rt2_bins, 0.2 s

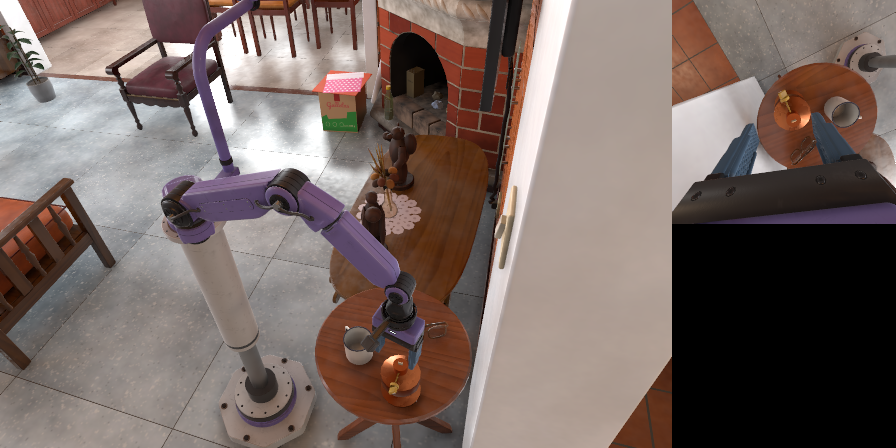R 558 -157 830, -4 -2 -100, -97 25 3, 70. Camera 697 -702 1720, -30 68 -67, 94 32 -10

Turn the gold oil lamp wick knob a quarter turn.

0 128 126 94 128 129 152 64
